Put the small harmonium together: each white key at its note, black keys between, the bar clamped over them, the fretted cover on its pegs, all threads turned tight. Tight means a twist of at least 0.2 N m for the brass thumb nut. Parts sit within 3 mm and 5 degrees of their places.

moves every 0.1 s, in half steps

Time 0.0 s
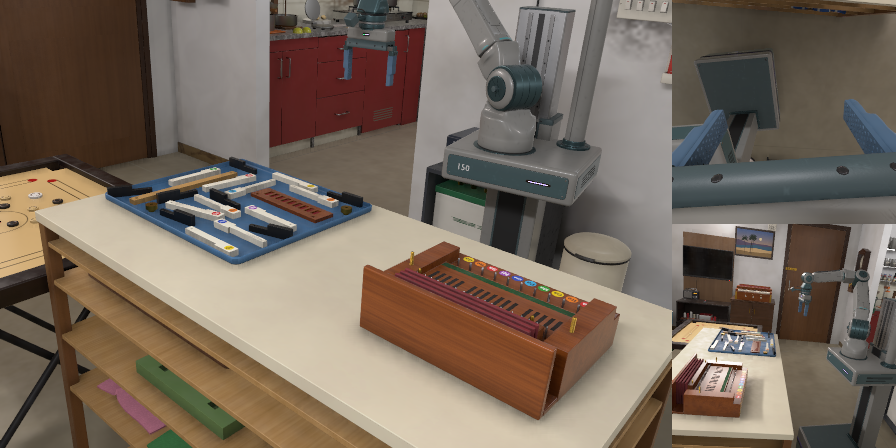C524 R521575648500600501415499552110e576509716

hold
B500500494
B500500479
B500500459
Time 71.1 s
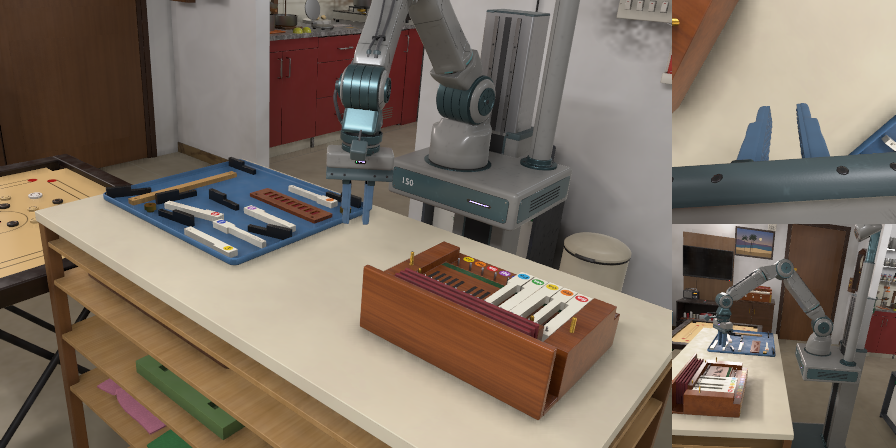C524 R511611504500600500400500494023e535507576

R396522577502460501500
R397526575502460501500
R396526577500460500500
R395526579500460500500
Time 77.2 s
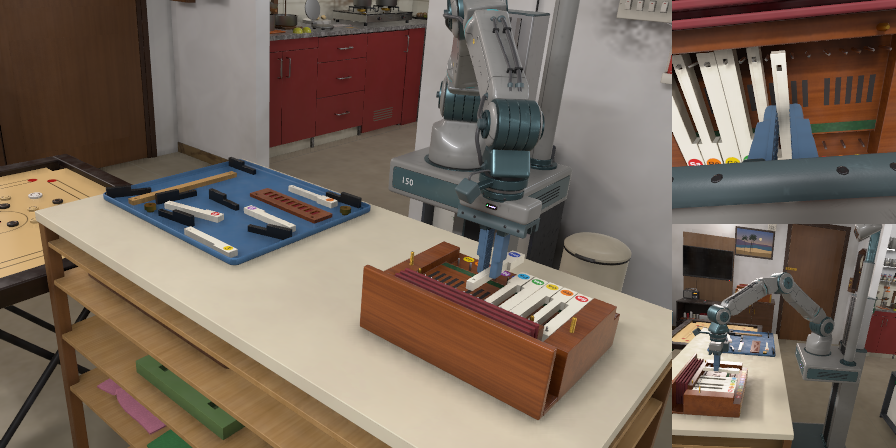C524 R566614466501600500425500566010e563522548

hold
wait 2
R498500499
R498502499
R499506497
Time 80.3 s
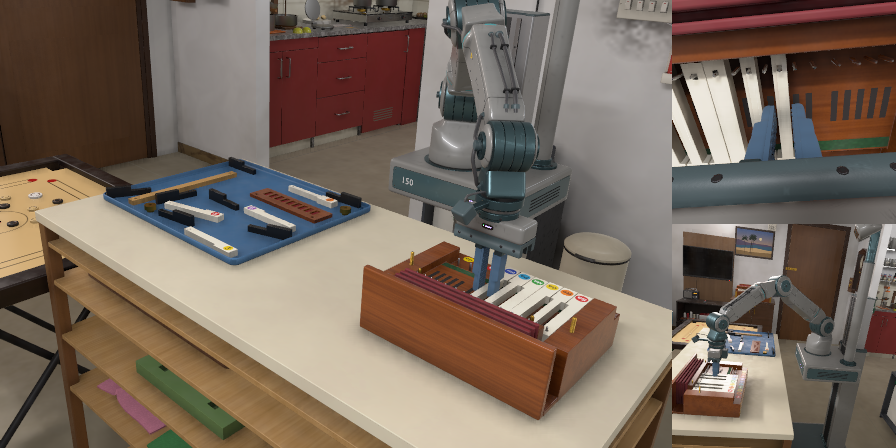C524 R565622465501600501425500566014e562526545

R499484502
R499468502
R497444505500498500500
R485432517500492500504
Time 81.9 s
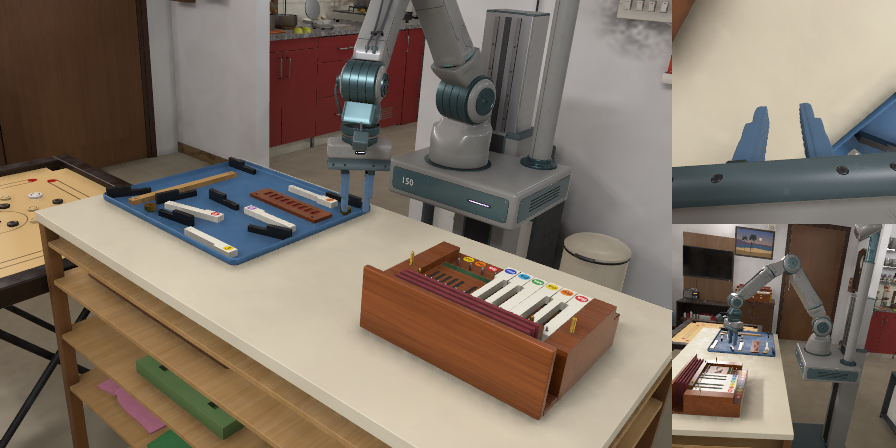C524 R511612521500600500401500488028e536500587

R413524592502460501500
R413526592502462501500
R413524592500460500500
R412526594500460500500
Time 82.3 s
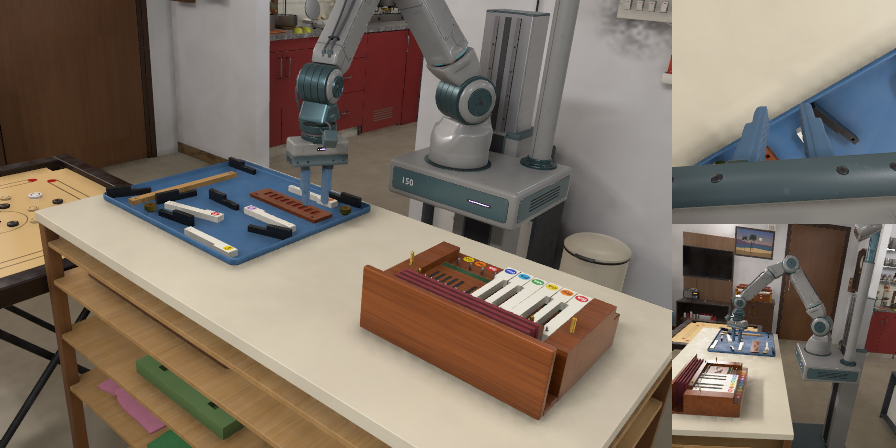C524 R492617540500600500409500459028e526501599

R412524594502460501500
R413524592502460501500
R415524589500462500500
R423522579500466500500
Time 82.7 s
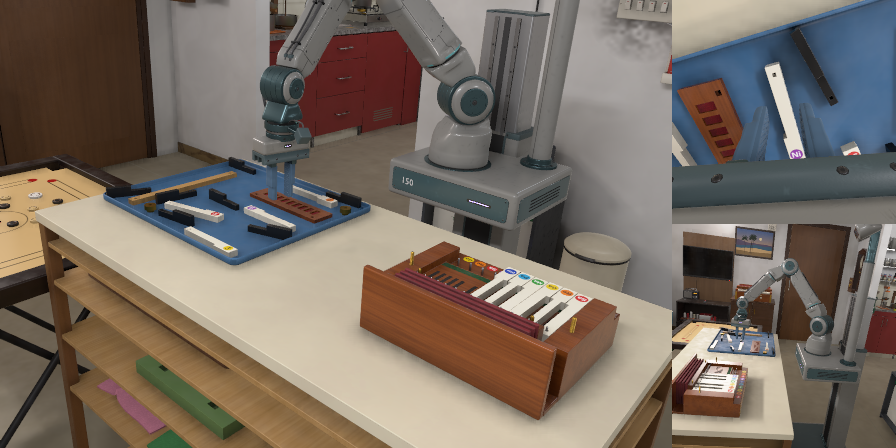C524 R473623560500600500425500434028e516506611

R443516559502474501500
R465510537502482501500
R485504517
hold
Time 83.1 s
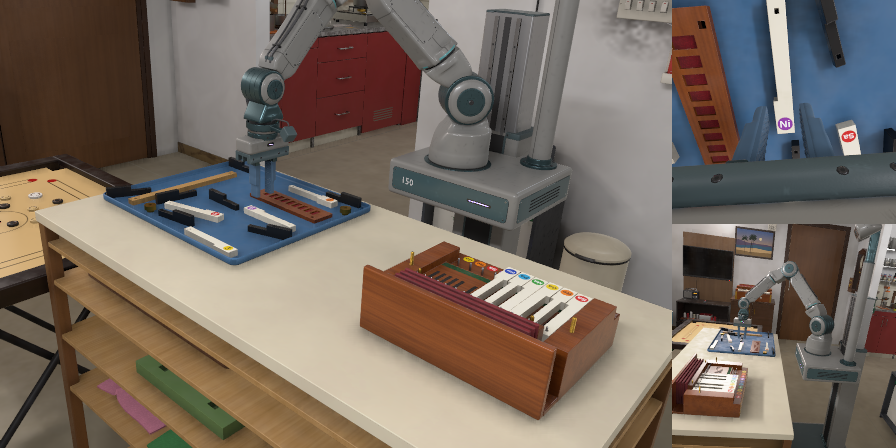C524 R464625569500600500435500424028e512509617

hold
hold
hold
R507508493
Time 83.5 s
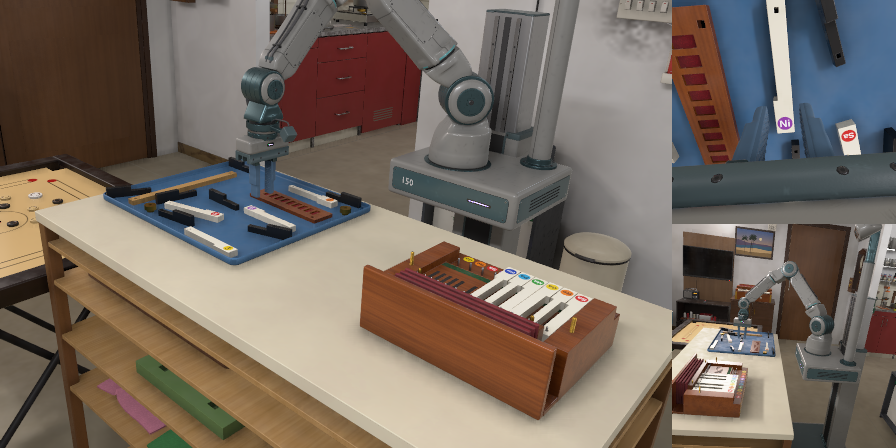C524 R464625569500600500435500424028e512509617

R516518486
R527530475
R533540469
R528542473
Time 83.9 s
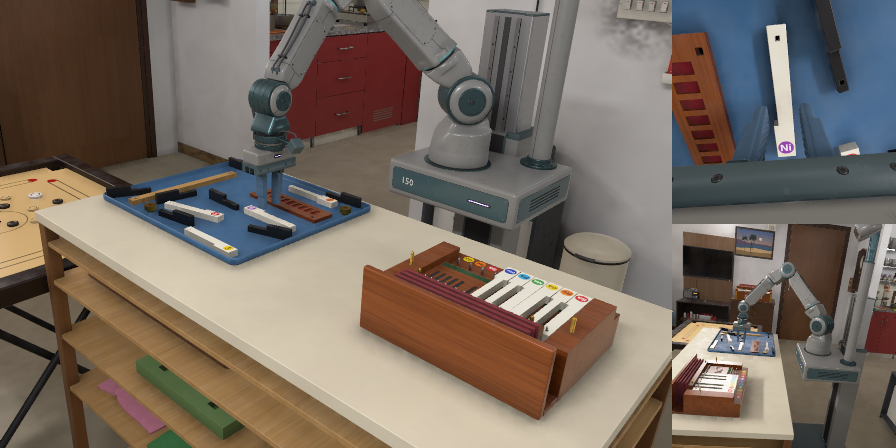C524 R468630565500600500434500425028e511511612

R519538484499500497500
R509526494
R501516498
R501508498
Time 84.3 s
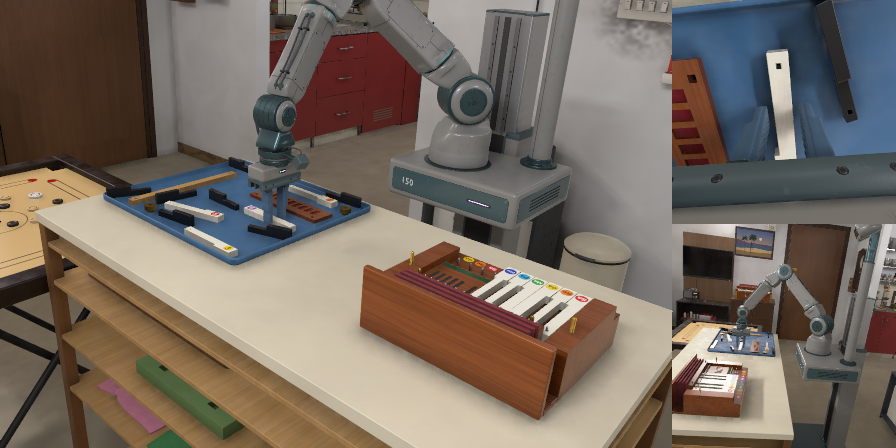C524 R472637562501600500434501425028e508514609

hold
hold
hold
R499500502500500500472
hold
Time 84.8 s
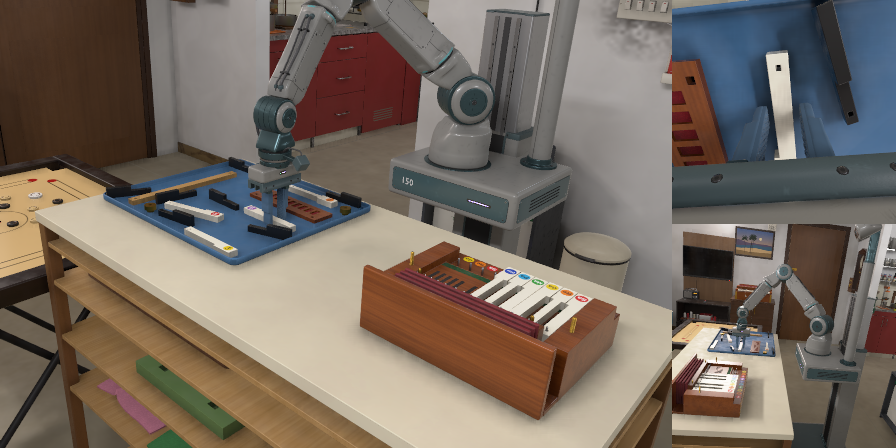C524 R472638562501600500434501425017e508514609

R500500500
hold
R500492500
R500480500
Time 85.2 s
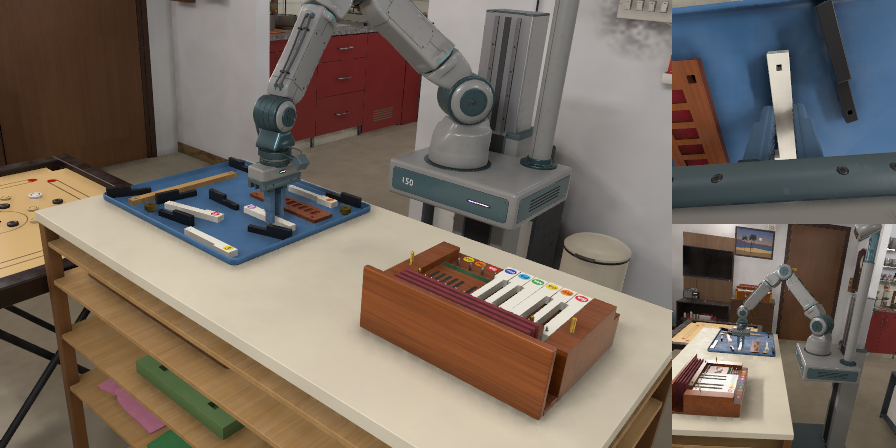C524 R472637562501600500434501425016e509513609

R508464491500504500500
R525446475500512500500
R545440453500522500500
R565448432500532500500
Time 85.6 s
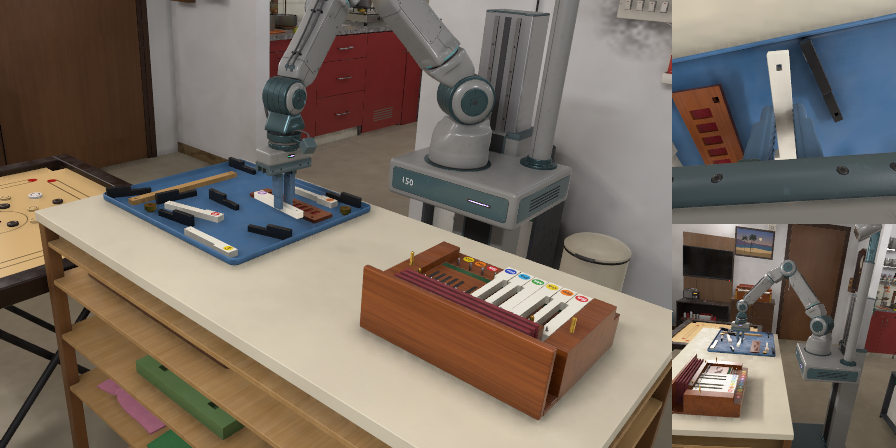C524 R479625555501600500426500433016e515507608

R575458420500538500500
R580460415500542500500
R580458415500542500500
R580458415500540500500
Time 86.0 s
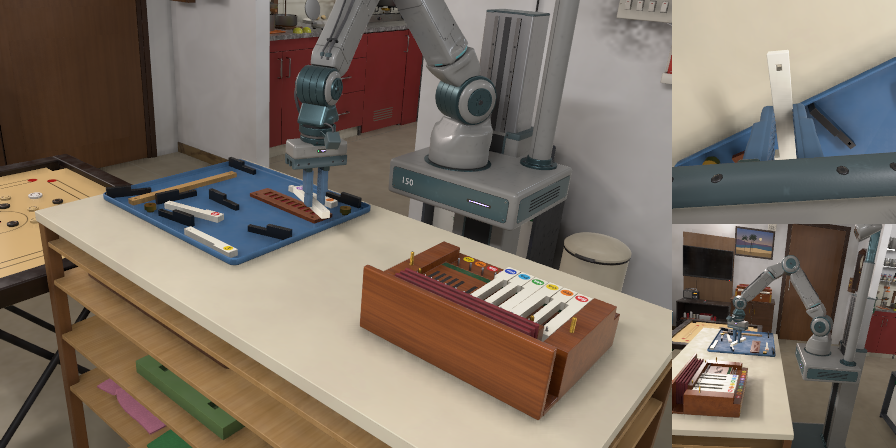C524 R496616537500600500409500459016e527501597

R580458415500542500500e543488461
R580460415498542499500
R580464415498542499500
R581468414500542500500
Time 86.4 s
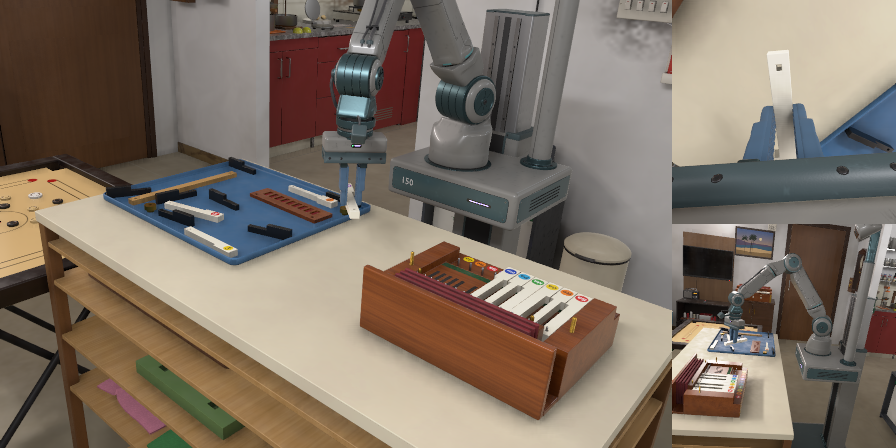C524 R514608519500600500401500490016e537499588

R582476412500542500500
R582486412500544500500
R583494410498544499500
R585498411498544499500
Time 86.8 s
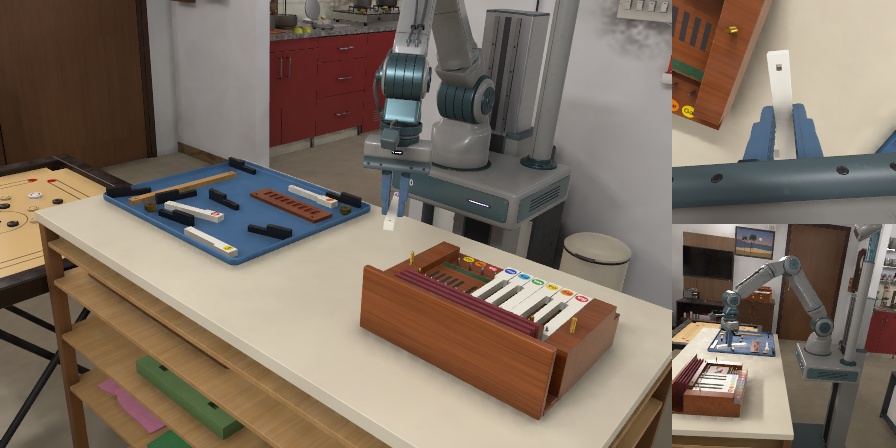C524 R532606499500600500403500522016e545502576

R585498411500544500500
R585498411500544500500
R585500411498544499500
R585502411498542499500
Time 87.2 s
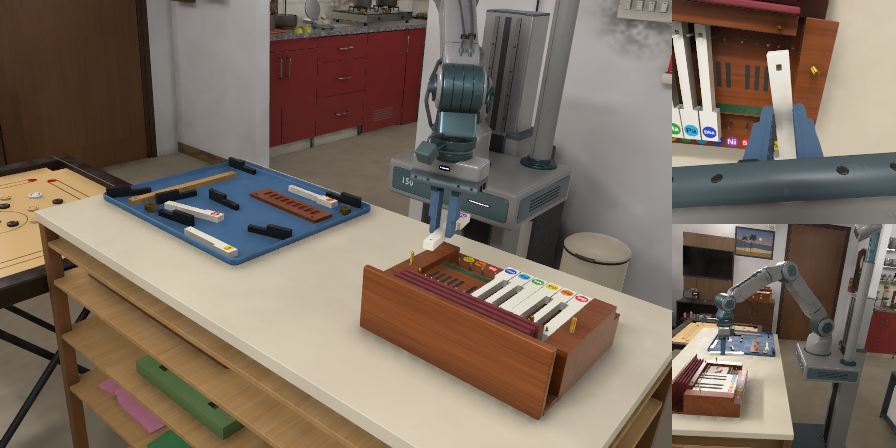C524 R551605480500600501415500553016e554509562

R572512425500536500500
R549532448500526500500
R527540472498514499500
R509534489498506499500
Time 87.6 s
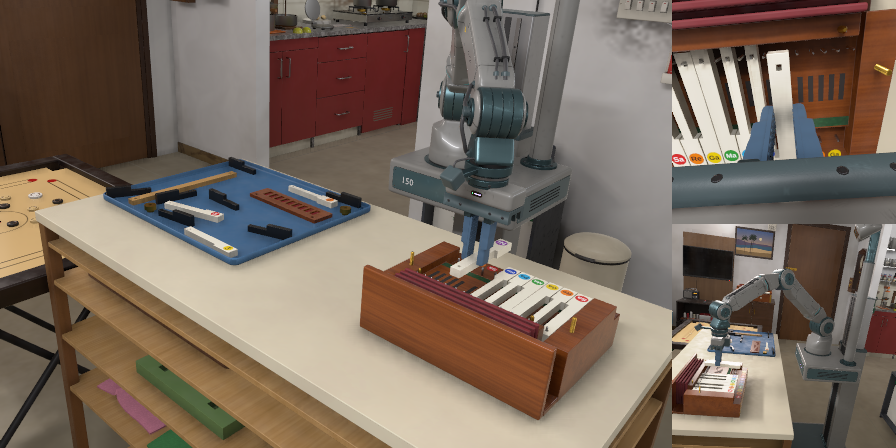C524 R561612470500600501425500567016e561518552

R501520498
hold
R499500502
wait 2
R500500500
R500502500
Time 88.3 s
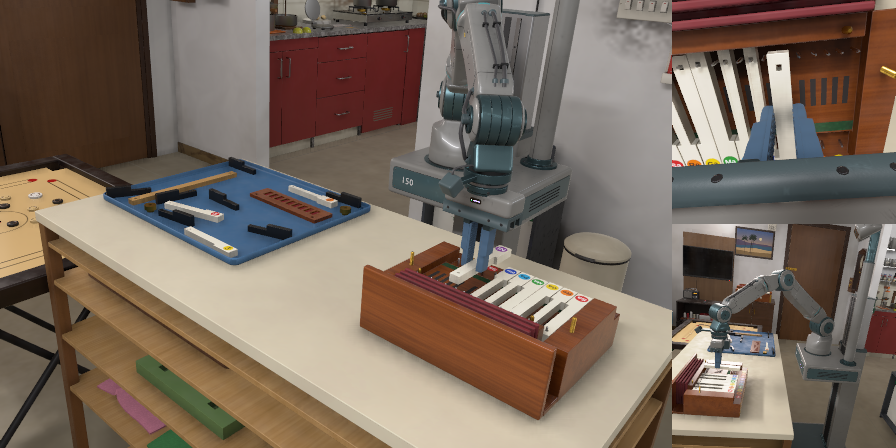C524 R561614470501600501426500567016e561519551

R498504499
R498508499
R498510499
R498510499
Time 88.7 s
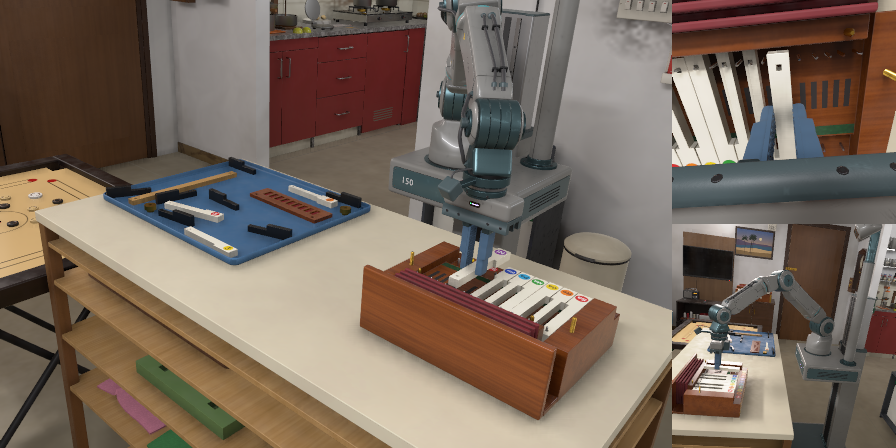C524 R560615470501600501426500567016e561520550

R498510499
R500512500
R499512502
R499512502
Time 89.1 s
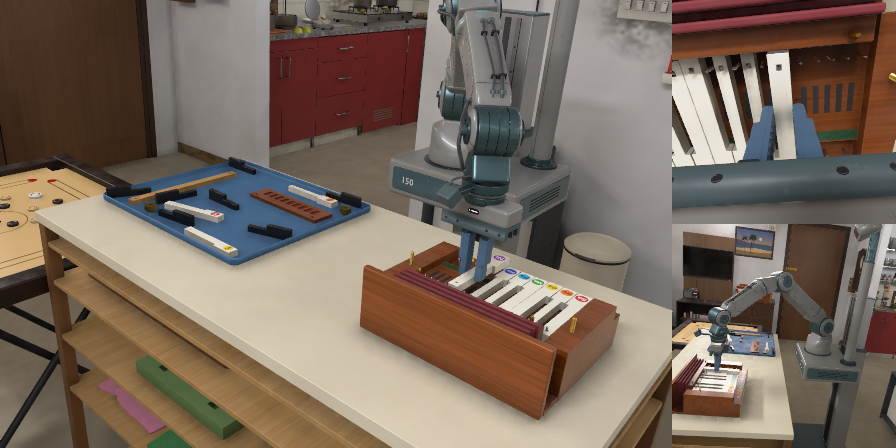C524 R560618470501600501426500567016e561521549

R500510500
R500510500
R500510500
R500510500
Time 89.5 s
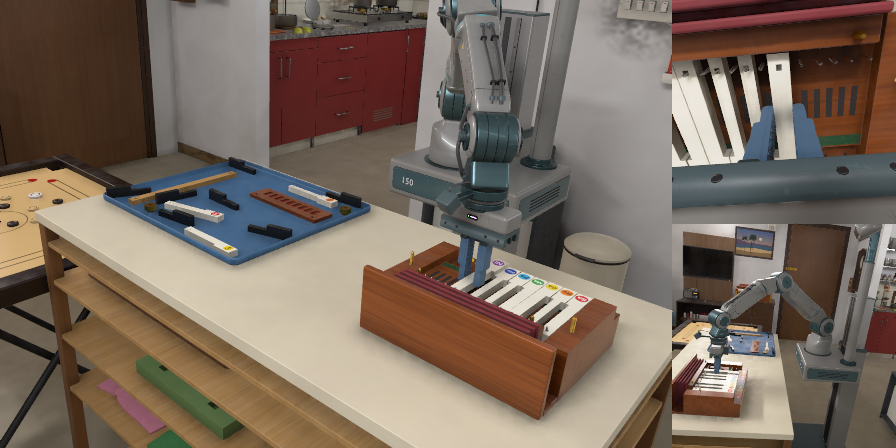C524 R560620470501600501426500567016e560522549

R500510500
hold
R499504502
hold
R500500500
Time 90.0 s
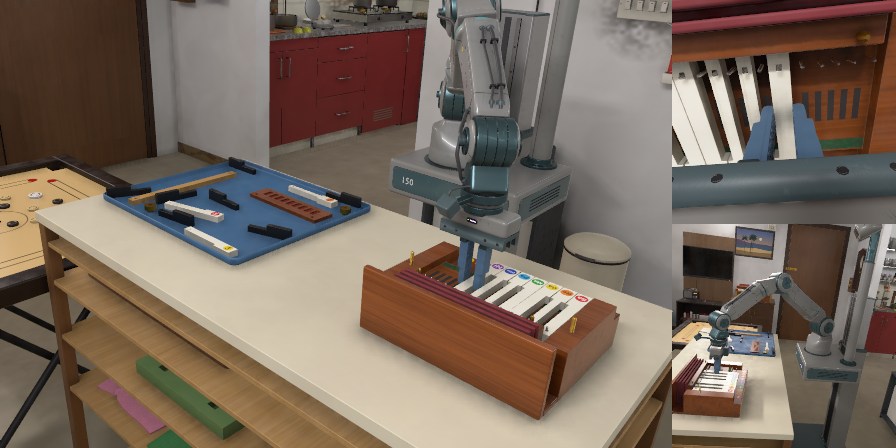C524 R560621470501600501426500567016e560522548

hold
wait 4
R499500502500500500510
R499500502500500500504
hold
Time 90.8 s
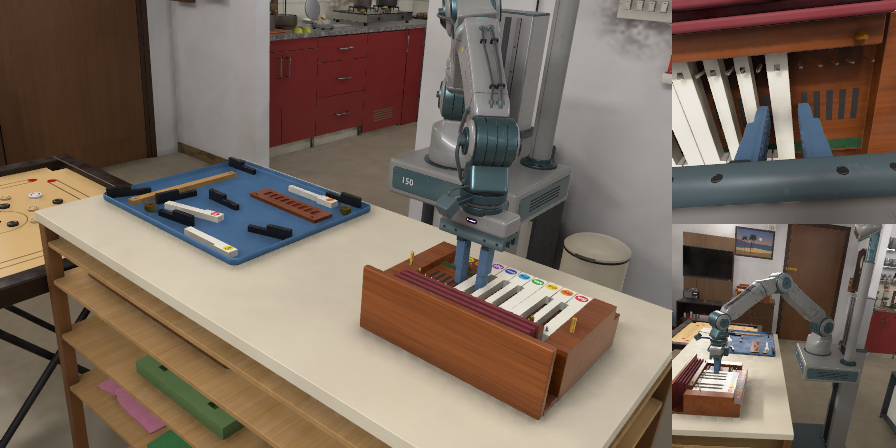C524 R560622470500600501426500567024e560522548

R501492498
R500480500
R499458502
R495434504
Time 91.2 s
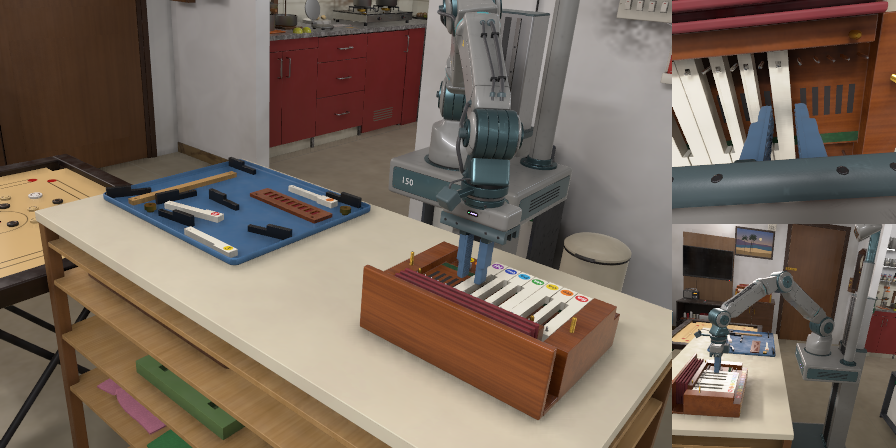C524 R560617470500600501426500567020e561520550

R472438523500508500500
R436464550500520500504
R409486568500526500500
R400496575500528500500
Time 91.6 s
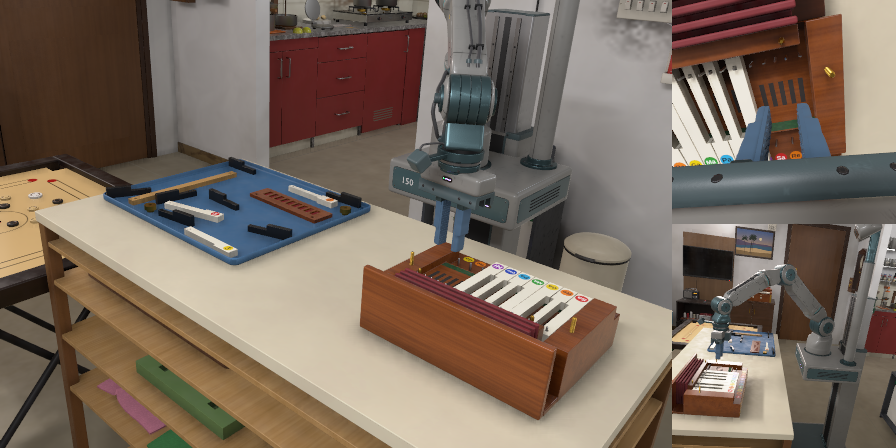C524 R551608477500600500432500573024e557512558

R403500577500528500500
R403500577500528500504
R403500574500528500500
R402500576500528500500
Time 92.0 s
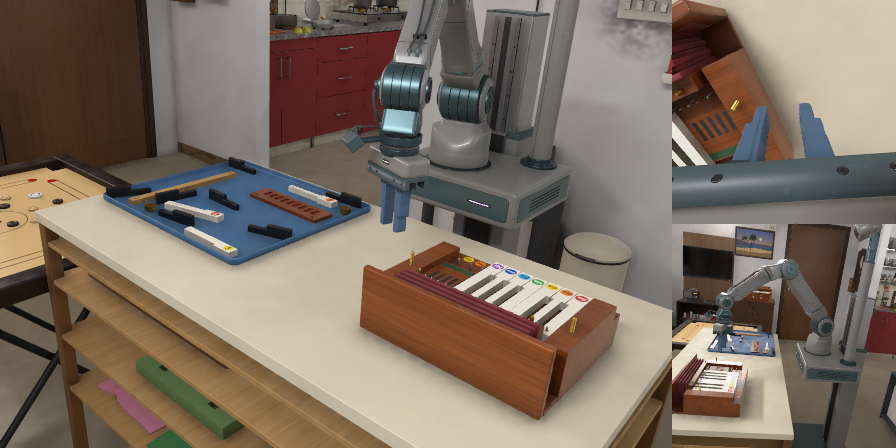C524 R527608495500600500452500587028e550505568

R403502574500528500500
R402504576502530501500
R403508574502528501500
R405514575500528500500
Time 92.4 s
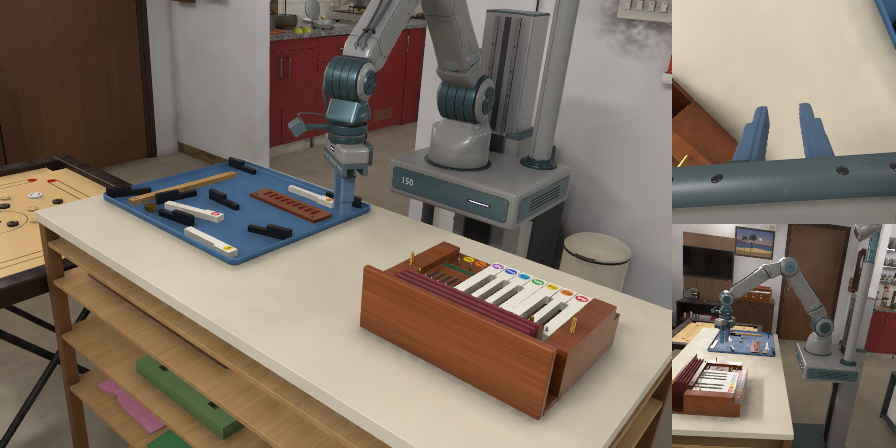C524 R505609511500600500471500596028e543503576

R403518574500528500500
R405520575500528500500
R406520573500528500500
R406520573500528500500
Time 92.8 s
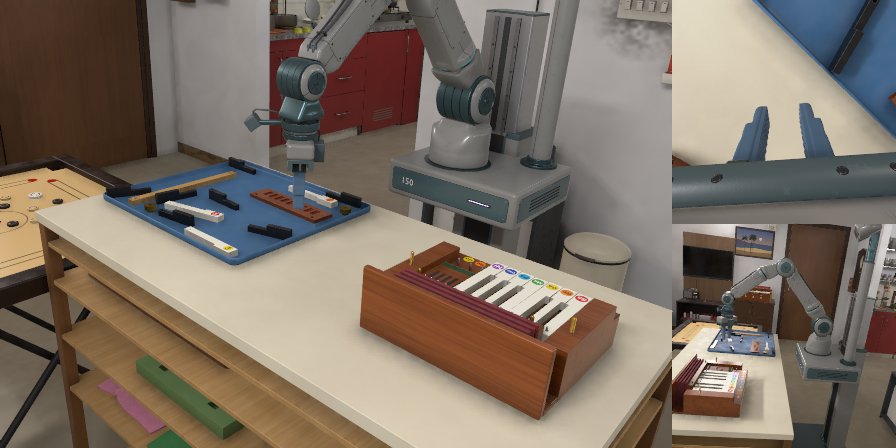C524 R485613527500600500493500600028e535505580

R403522574500528500500e449520522
R403522574502528501500e446524523
R404520575502528501500e450526521
R406520573499526502500
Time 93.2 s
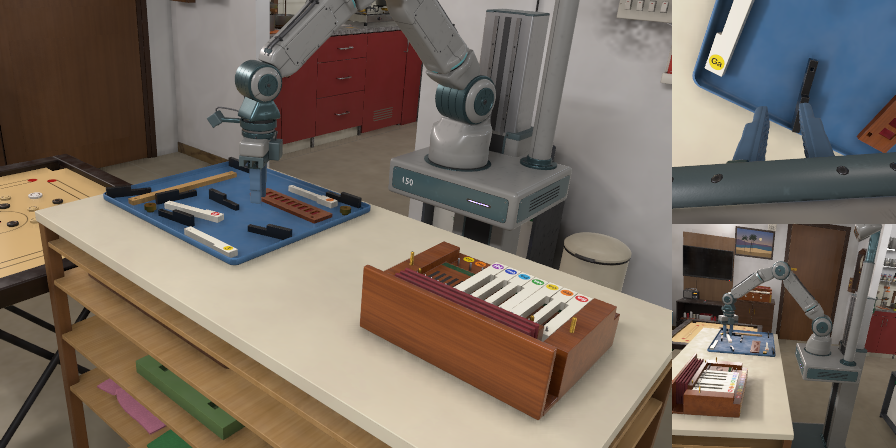C524 R463618543501600500514500599028e523510585

R404520572499526502500
R404520572500528500500
R407520572500528500500
R410520569500526500500
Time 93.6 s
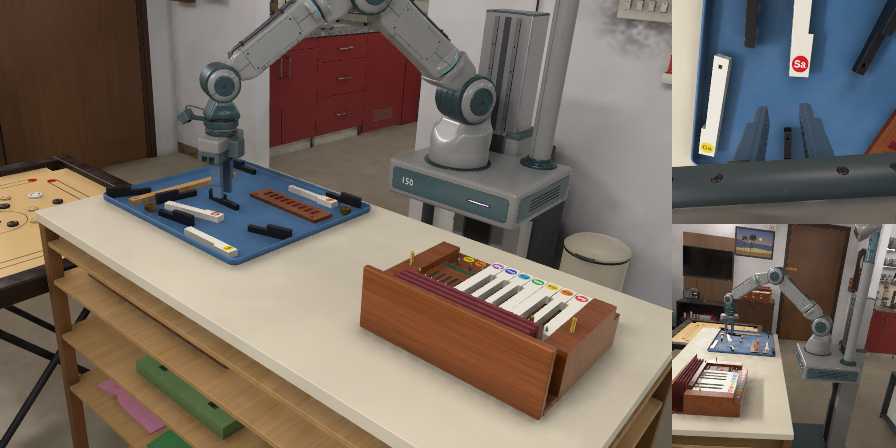C524 R443622559501600500534500594028e512518589

R427516558501522503500
R450512540501514503500
R474506519500508500500
hold
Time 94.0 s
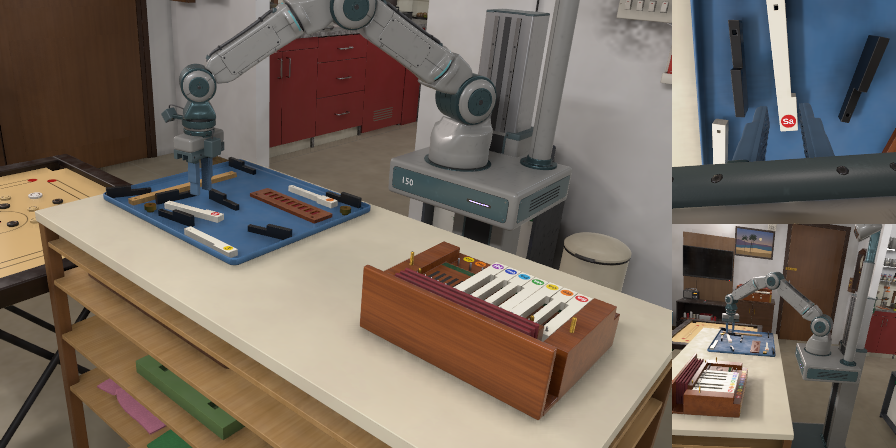C524 R431625568501600500545500589028e505525592

hold
hold
R499500502
R492508505
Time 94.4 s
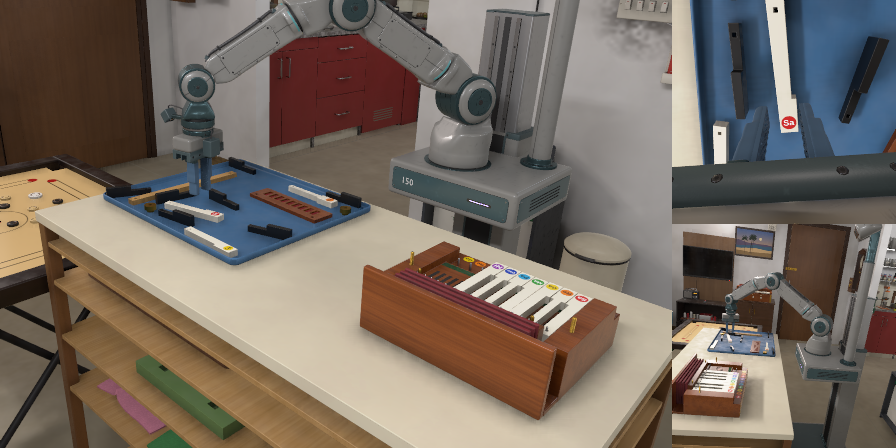C524 R430625568500600500545500589028e504525592

R483516508
R470528514
R461538521
R465542518
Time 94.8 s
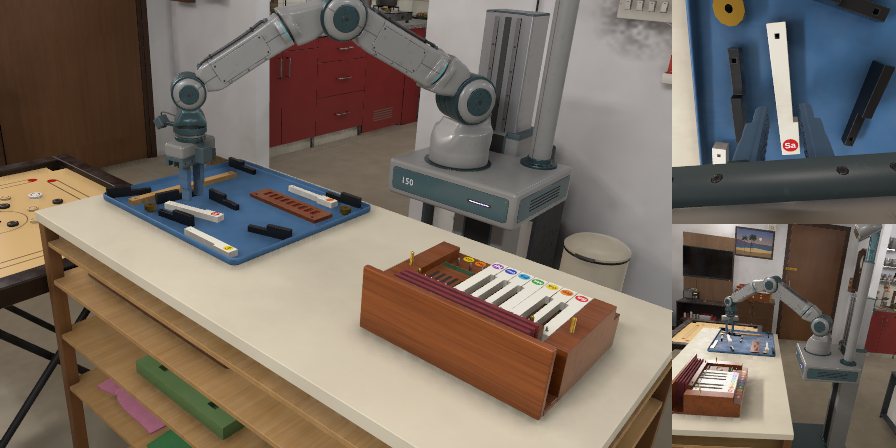C524 R425631571501600500545500589028e500532593

R477538511
R490526505
R497516501
hold
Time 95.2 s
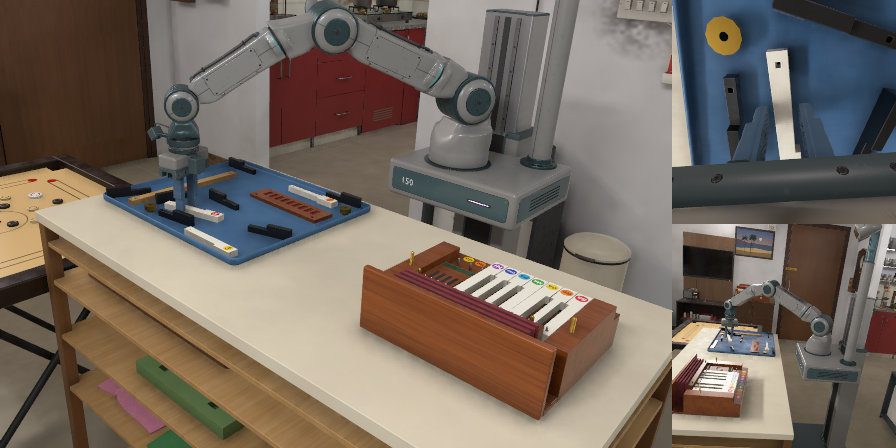C524 R421637573501600500545500589028e497538594

R500502500
hold
hold
R500500500500498500472
hold
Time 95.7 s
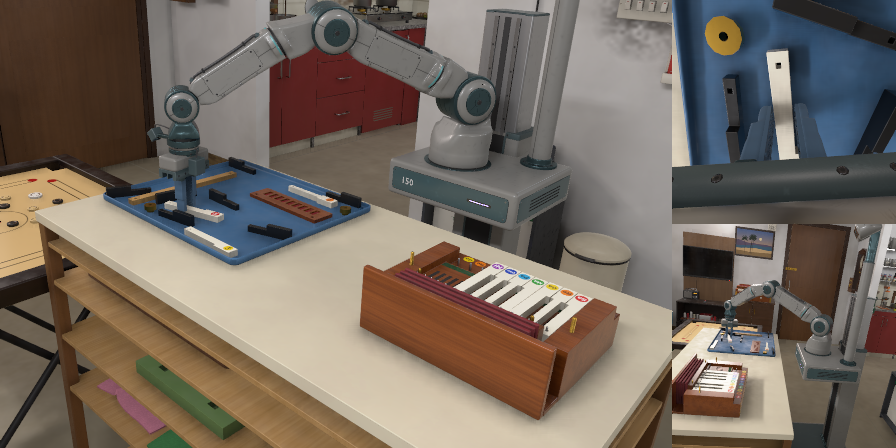C524 R421637573500600500545500590016e496538594

R500500500500500500500
hold
R500494500
R500482500
R511464493500498500500
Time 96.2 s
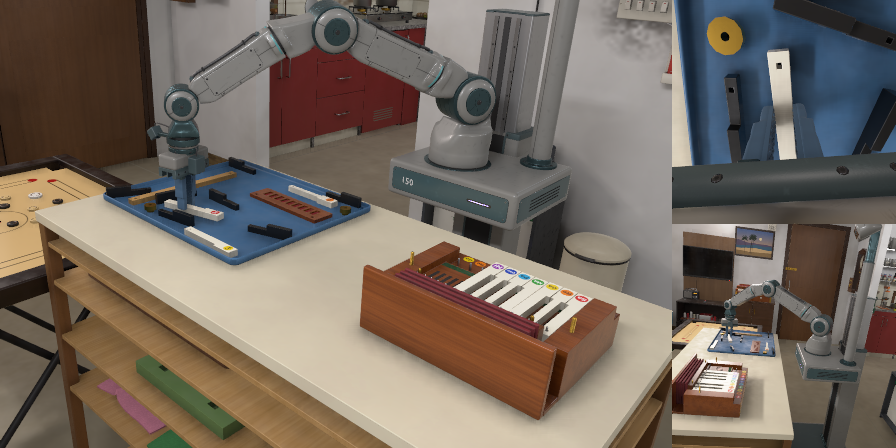C524 R421636573500600500545500589016e497537594

R530448478500492500500
R554446458500486500500
R578458442500478500500
R591468432501474498500
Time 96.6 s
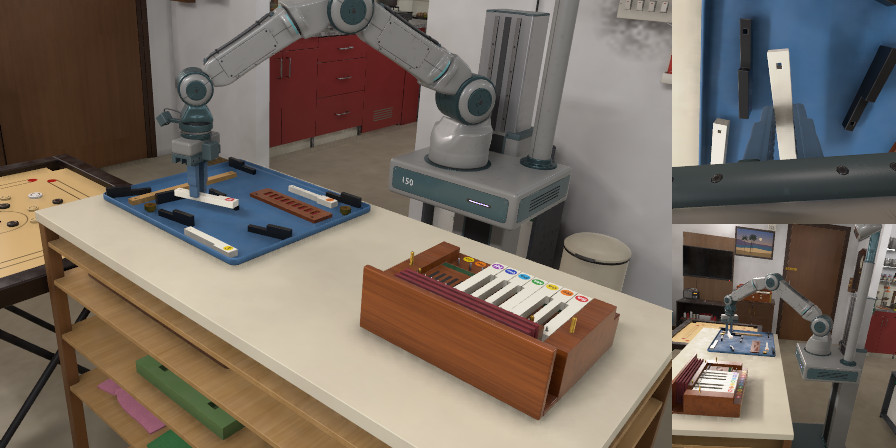C524 R432626565500600500535500594016e505525591

R597470430501474498500
R597472430500474500500
R595472429500474500500
R596472428501474498500
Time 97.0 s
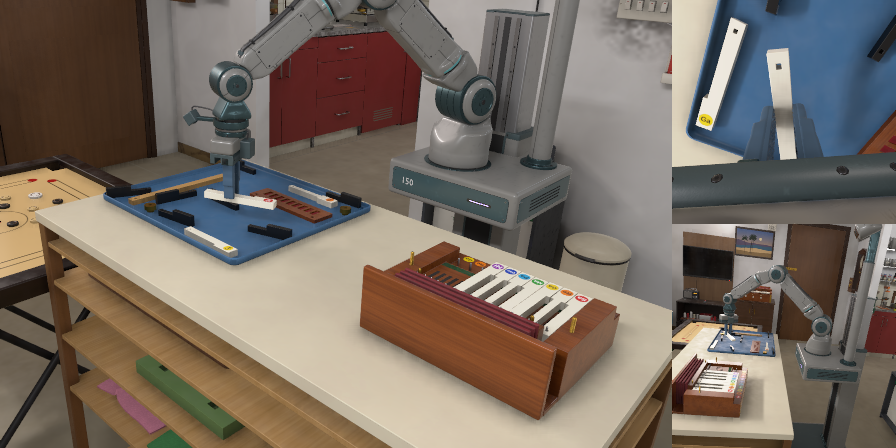C524 R453620549500600500516500599016e518513586

R596472428501474498500
R595470429500474500500
R595470429498474499500
R595472429499472497500
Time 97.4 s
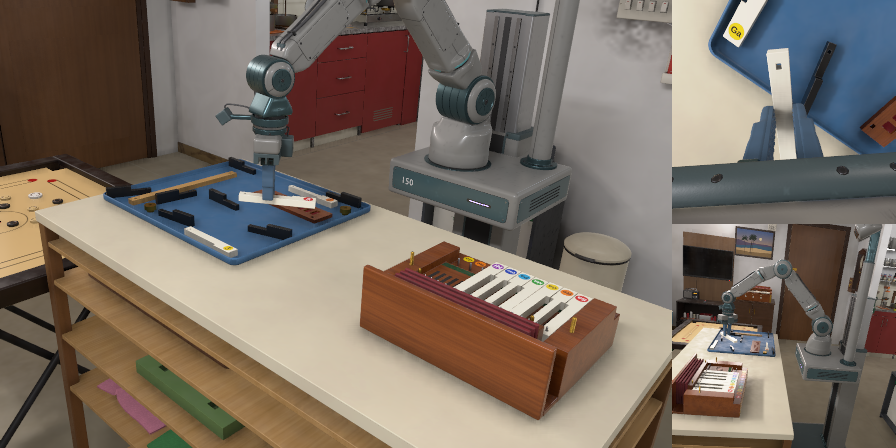C524 R474613534500600500496500600016e530506582

R595472429501472498500
R595472429500474500500e540484489
R596474428500474500500
R596478428500474500500
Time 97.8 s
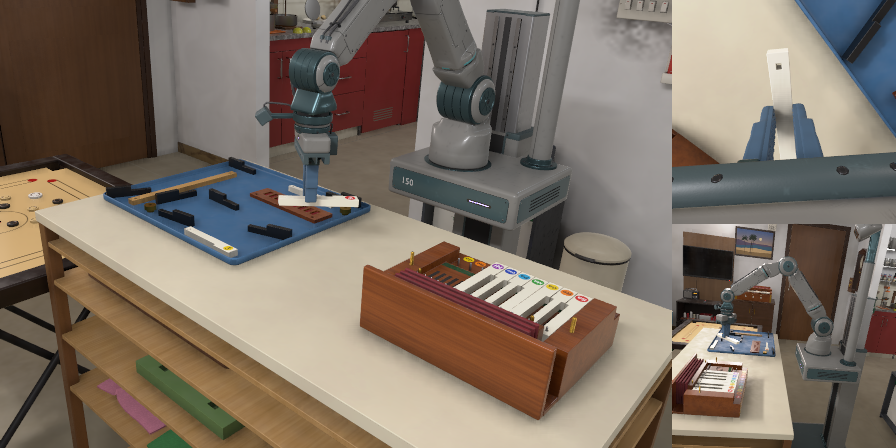C524 R495607519500600500476500597016e539502580

R596484428500474500500
R599490427501472498500
R598494429501472498500
R597498426498474499500
